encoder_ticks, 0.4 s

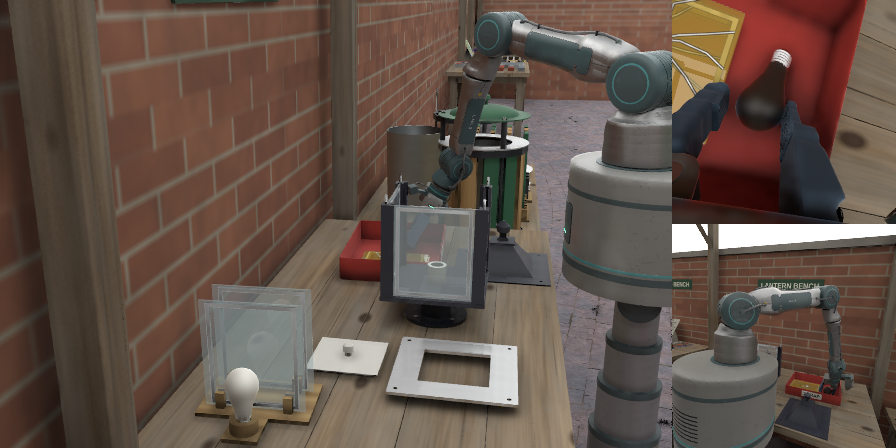R joints 33 72 92 108 20 33, 605 -273 31, 47 8 -88, 17 -99 0, 64. Torso joints 327. Base. Camera 89 1696 684, 34 -90 -29, -94 -35 -1
2420,2869,3092,3272,2275,2418,64,327,0,0,2048

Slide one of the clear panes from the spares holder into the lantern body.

2423,2869,3087,3258,2273,2429,64,327,0,0,2048
